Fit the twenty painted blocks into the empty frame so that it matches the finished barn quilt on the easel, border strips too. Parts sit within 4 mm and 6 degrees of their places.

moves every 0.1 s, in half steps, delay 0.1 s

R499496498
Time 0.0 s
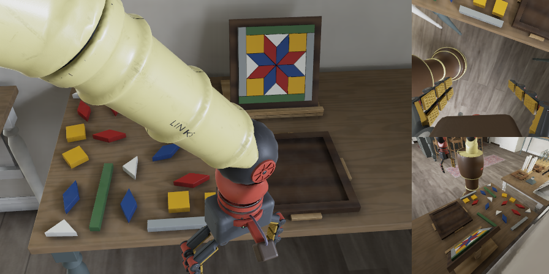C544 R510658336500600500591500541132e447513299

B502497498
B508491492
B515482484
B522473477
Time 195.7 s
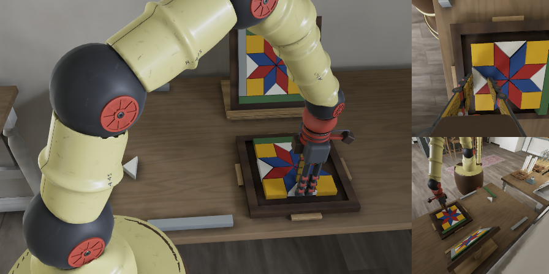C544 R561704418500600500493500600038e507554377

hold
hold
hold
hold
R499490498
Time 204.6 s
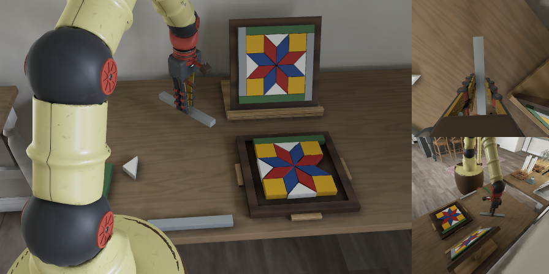C544 R485696488500600501566499575024e466556410

R569496423497530500500
R569498423499530498500
R569496423499532498500
R569496423499532498500
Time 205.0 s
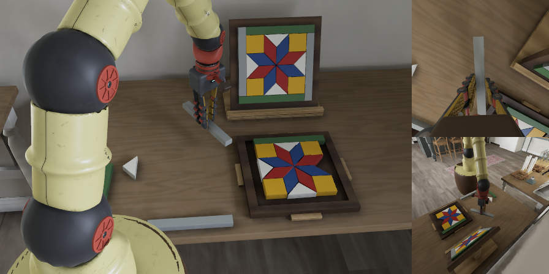C544 R500696472500600501582500557024e474551402

R568498422499532498500
R569500423499532498500
R568504425499532498500
R566506426499532498500
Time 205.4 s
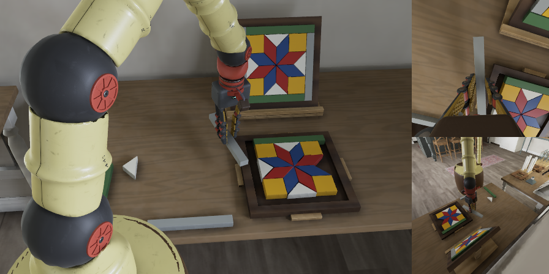C544 R516696456500600501593500536024e482548394

R562506430499530498500
R550504444499526498500
R537502457499522498500
R521500475499514498500
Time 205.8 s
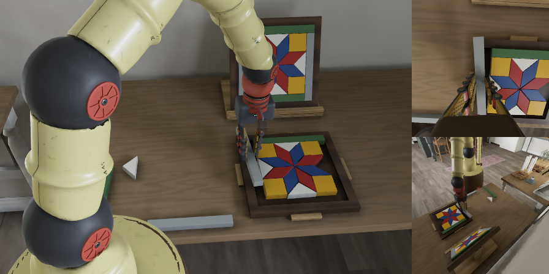C544 R529698441500600501599500514024e489548387

R508498488500506500500
R502496496
hold
hold
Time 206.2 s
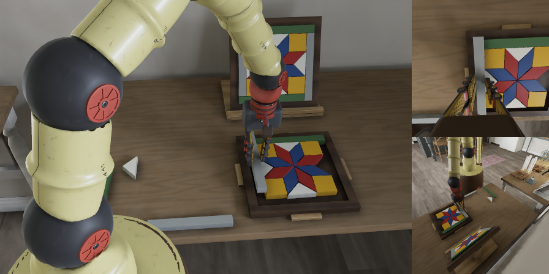C544 R532699438500600500600500508024e491548386

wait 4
R496496498
R494496499
hold
hold
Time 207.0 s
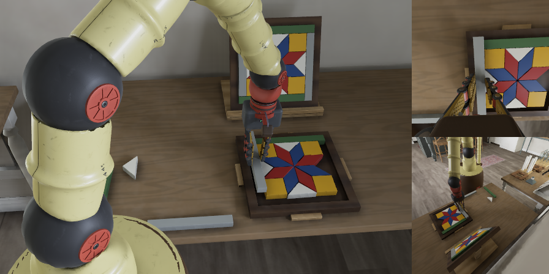C544 R532699438500600500600500508024e490548386

hold
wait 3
R498504494
R497510493
R498514494
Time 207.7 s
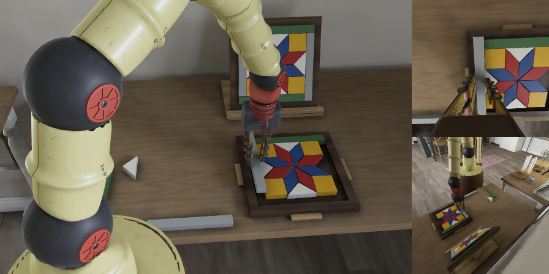C544 R532700438500600500600500508024e490548386

R499514498
R502510499
R503504497
R505498496
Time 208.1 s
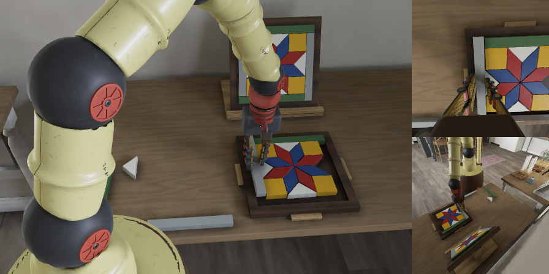C544 R532703438500600500600500508024e492550387

hold
R500498497
R499500498
R499500498
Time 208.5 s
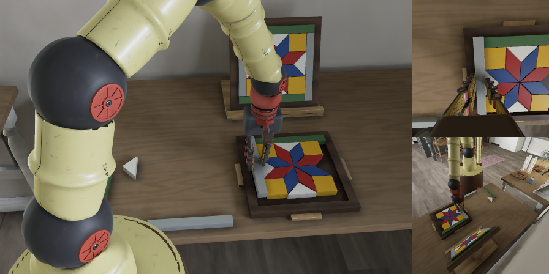C544 R533704437500600500600500508024e492551387

R499498498
R499498498
R499498498499500498510
R499498498499500498506
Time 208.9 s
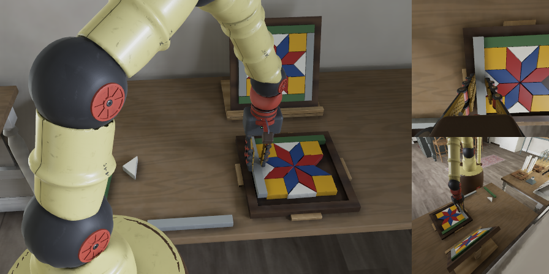C544 R533704438500600500600500508024e493551388

hold
hold
hold
hold
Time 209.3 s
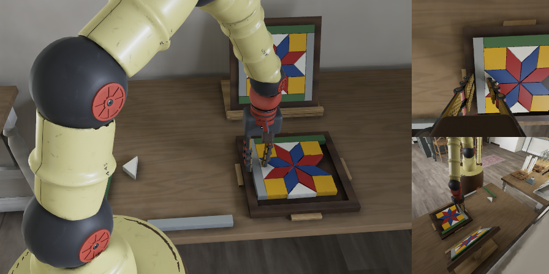C544 R533704438500600500600500508033e493551388

hold
hold
R497490497
R496482498
R483474498
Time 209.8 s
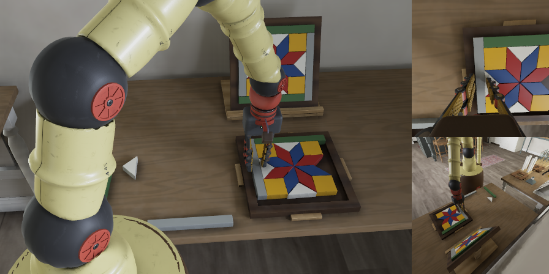C544 R533704438500600500600500508030e492551388

R468474498500502500519
R440478499
R419484501
R400490501
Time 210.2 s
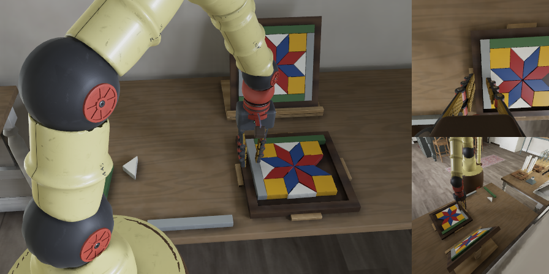C544 R529700438501600500600499507030e487547386

R393494501501502502500
R390496501
R392498500
R392498500
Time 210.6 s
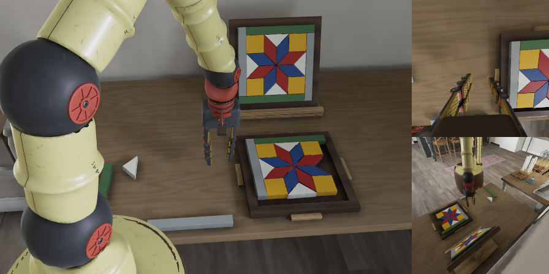C544 R507698438501600500600499506043e475542385

R390498501501502502500
R392496503
R390498501498502501500
R390500501
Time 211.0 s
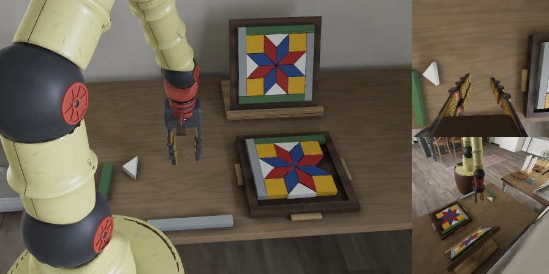C544 R481698439501600501600499505049e464540385

R392502503
R396502502501502504500
R400504501
R419504501
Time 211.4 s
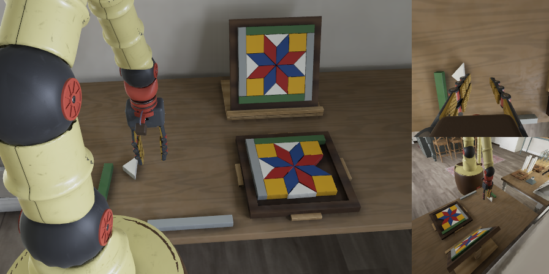C544 R461699439502600500600498504049e452539386

R440502502
R466500502
R484498500
R497498500501502502500
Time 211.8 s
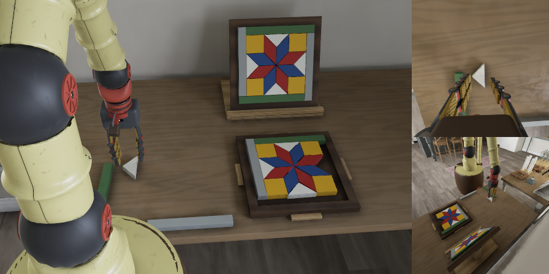C544 R445700440501600500600499504049e445540387

hold
hold
hold
hold
hold
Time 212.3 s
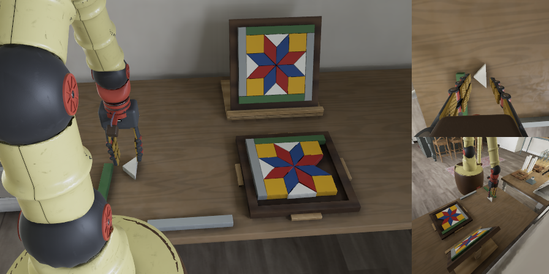C544 R443700440500600500600500503049e445540387

hold
R503498497
hold
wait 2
R502510499
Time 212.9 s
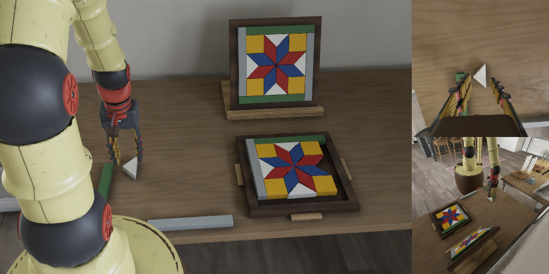C544 R444701440500600500600500503049e445540387

R500526500
R500534500
R502532499
R502520499
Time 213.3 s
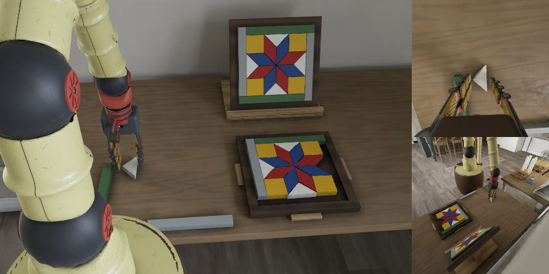C544 R443707440500600500600500503049e445543391

R500508497
R500500497
hold
R502498499
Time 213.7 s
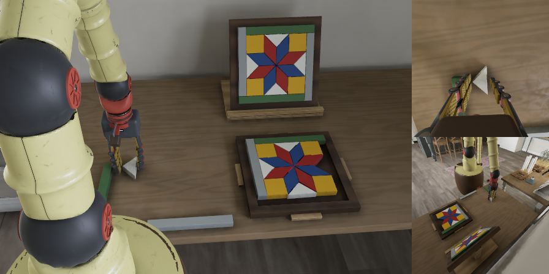C544 R443709440500600500600500503049e445545393

R503498500500500500479
hold
hold
R500496497
